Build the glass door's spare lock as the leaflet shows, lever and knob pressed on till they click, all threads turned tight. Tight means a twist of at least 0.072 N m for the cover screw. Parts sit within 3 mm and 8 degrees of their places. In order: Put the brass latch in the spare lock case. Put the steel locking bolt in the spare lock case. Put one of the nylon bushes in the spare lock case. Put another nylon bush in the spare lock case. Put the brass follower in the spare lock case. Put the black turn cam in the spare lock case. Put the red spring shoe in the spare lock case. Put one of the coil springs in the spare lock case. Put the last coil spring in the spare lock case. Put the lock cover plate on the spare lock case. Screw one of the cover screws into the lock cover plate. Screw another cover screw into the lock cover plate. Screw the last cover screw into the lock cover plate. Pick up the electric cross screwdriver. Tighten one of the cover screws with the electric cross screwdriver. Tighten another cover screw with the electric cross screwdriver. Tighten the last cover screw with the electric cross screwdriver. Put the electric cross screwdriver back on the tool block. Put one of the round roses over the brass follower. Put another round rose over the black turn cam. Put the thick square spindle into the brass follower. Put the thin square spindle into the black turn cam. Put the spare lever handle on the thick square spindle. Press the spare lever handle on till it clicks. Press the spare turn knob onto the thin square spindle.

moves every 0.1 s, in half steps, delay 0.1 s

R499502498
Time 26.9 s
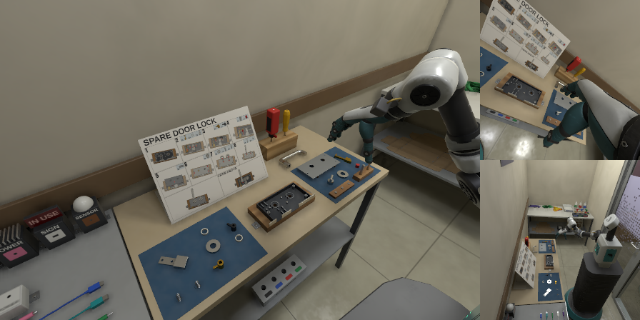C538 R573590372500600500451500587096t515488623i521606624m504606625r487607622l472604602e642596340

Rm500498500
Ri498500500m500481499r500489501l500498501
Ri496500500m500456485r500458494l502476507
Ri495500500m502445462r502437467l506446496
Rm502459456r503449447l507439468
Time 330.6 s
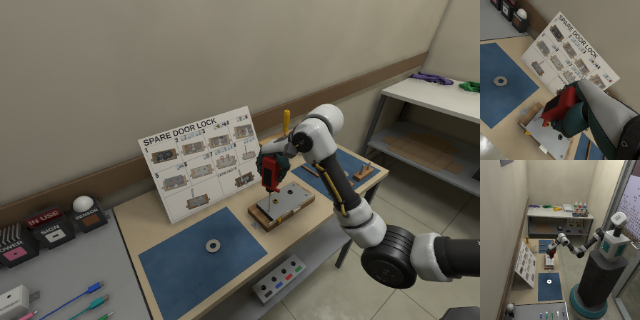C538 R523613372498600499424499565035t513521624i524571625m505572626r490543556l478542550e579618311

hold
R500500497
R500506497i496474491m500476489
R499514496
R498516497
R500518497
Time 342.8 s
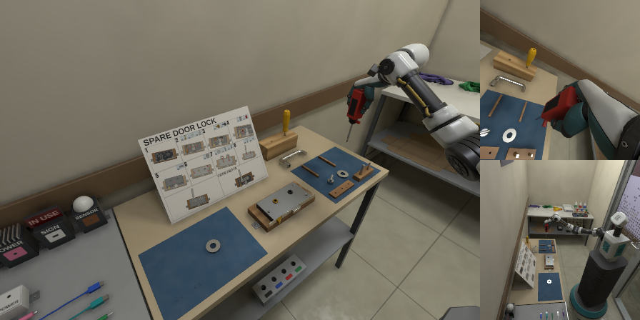C538 R609597444497600501465498594035t514521624i524571626m508572625r490543556l478542550e638585352

B521491525
B531487536
B539484545
B542483549
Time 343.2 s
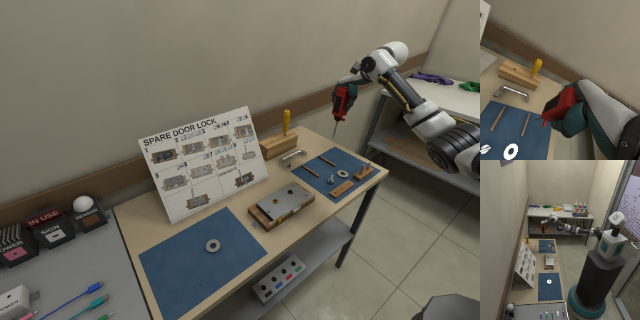C538 R592597452497600501459498591035t514521624i524571626m508572625r490543556l478542550e627585362

B542484549
B538486545
B531488538
B522491528
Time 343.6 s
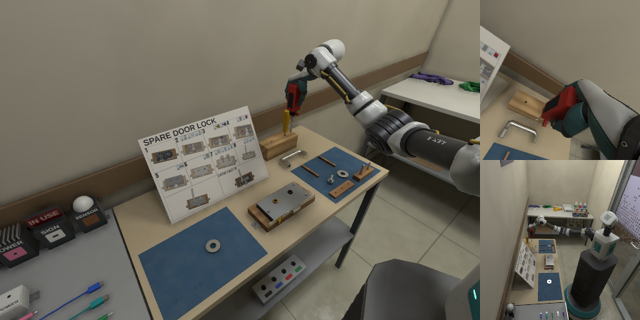C538 R551597466497600500447498584035t514521624i524571626m508572625r490543556l478542550e599585381

B512495515
hold
hold
hold
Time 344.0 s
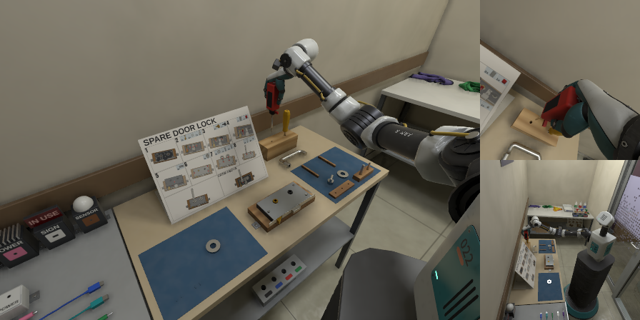C538 R536597469497600500442499582035t514521624i524571626m508572625r490543556l478542550e589585387

hold
hold
hold
hold
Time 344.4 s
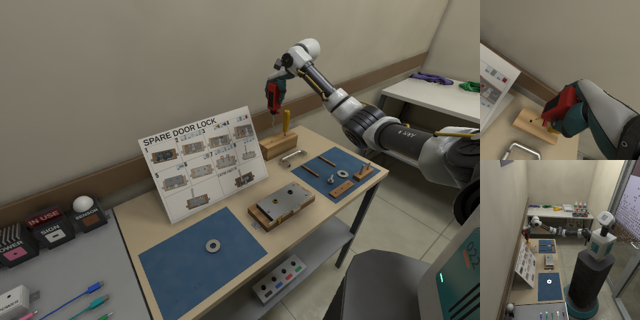C538 R536597469497600500442498582035t514521624i524571626m508572625r490543556l478542550e589585387

R499528496
R496556495
R498550497
hold
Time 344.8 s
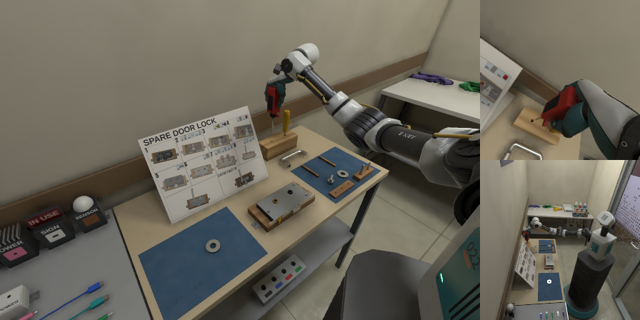C538 R536603468497600500442498582035t514521624i524571626m508572625r490543556l478542550e590587386

hold
hold
hold
R500498497
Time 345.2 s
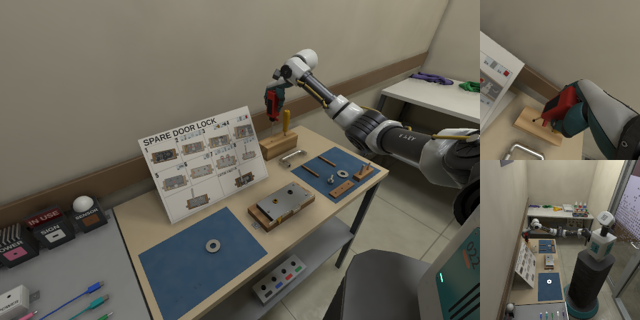C538 R536605469497600500442498582035t514521624i524571626m508572625r490543556l478542550e591588386

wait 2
R500504497
R500508497
R500512497
R500512497
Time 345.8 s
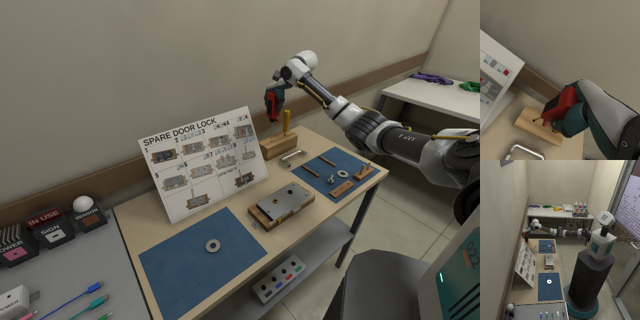C538 R536606469497600500442498582035t514521624i524571626m508572625r490543556l478542550e591588386

R500512497
R500508497501498502500
R500508497
R502506496
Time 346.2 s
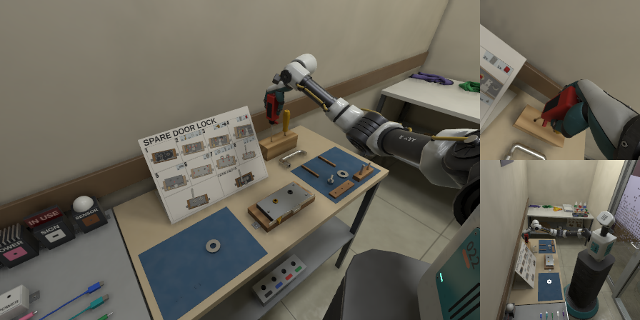C538 R536609469497600500441498581035t514521624i524571626m508572625r490543556l478542550e593590385

R500506497
R500504497
R500504497
hold
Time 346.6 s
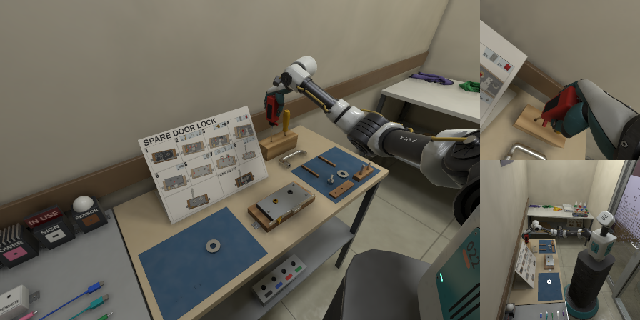C538 R536611469497600500441498581035t514521624i524571626m508572625r490543556l478542550e593590385

hold
R500518497
R500540497
R500554497
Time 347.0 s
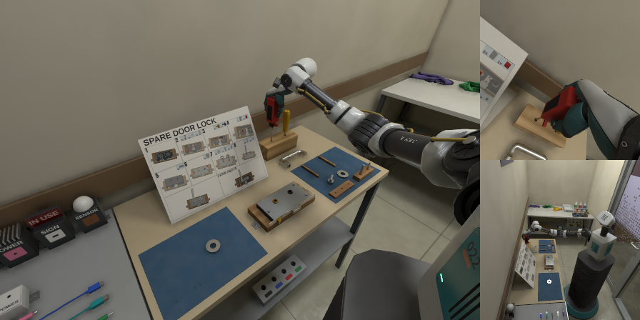C538 R536615469497600500441498581035t514521624i524571626m508572625r490543556l478542550e594591384

R500550497
R500540497
R500528497
R500518497
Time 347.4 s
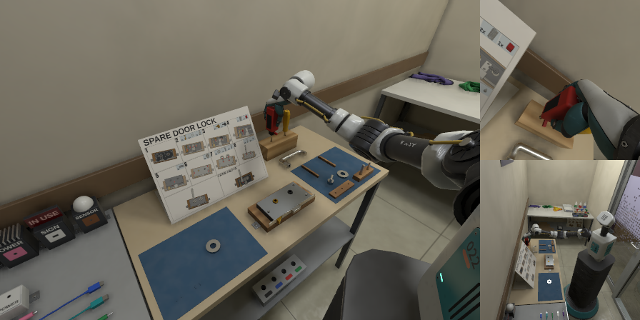C538 R536623469497600500441498581035t514521624i524571626m508572625r490543556l478542550e595594383

R499510498
R500506497
R500500497
R500498497
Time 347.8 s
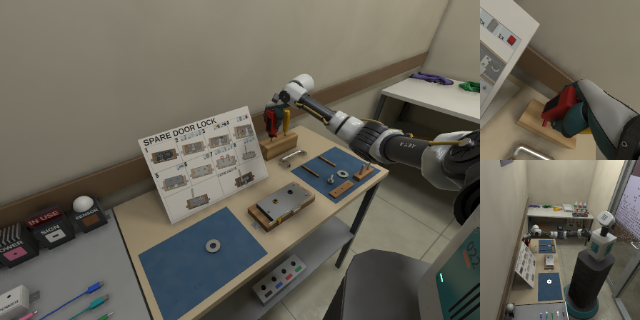C538 R536625469497600500441498581035t514521624i524571626m508572625r490543556l478542550e594595383

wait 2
R500500497t502524494i499487497m499487496
Rt500499500i500499500m500499500
Rt500498500i500502500m500502500
Rt500496500i499504500m500504500
Rt501491499i499510499m500510499r500499502l500499501
Rt501485499i500515499m499515499r500500504l501498505
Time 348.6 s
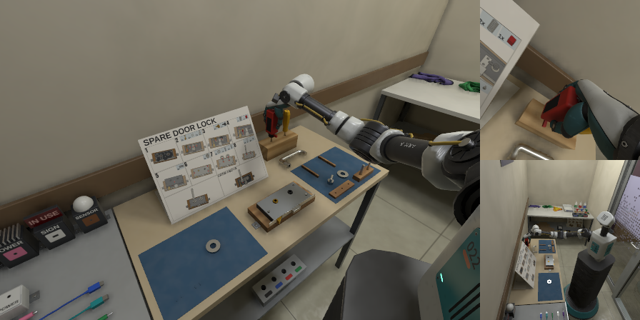C538 R536625469496600501441497581041t513518624i524574626m508575626r490543556l478542550e595595383

Rt501488500i500510500m499509500r500499504l500499504
Rt501496501i500504500m499503500r500499503l501499506
Rt501502501i500499500r500497504
Rr500498504l501499504
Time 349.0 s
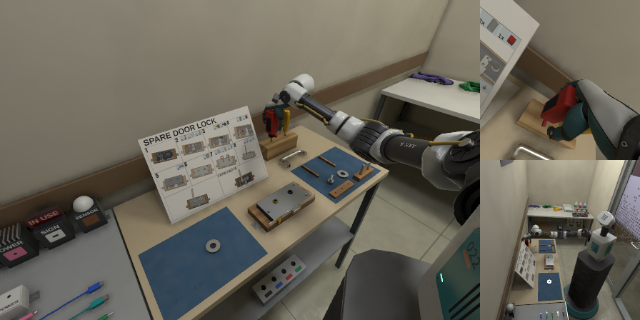C538 R536625469496600501441497581067t515505624i523586625m507587625r490542561l478540555e595595383

R499488498t500502500
R499464498m500499500r500500502
R500444497r500500502
R500438497
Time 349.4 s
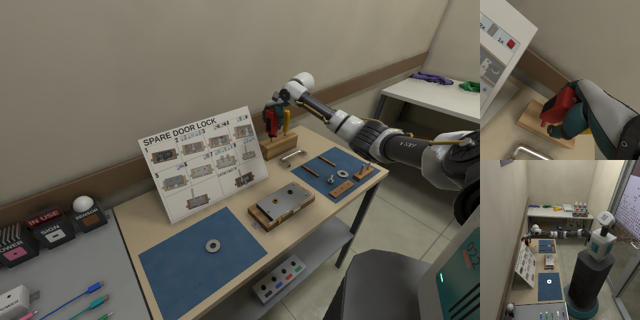C538 R536621469496600501442498581063t515508624i523585625m507586625r490540565l479539559e594593384

R500438497
R500440497
R500444497
R500452497
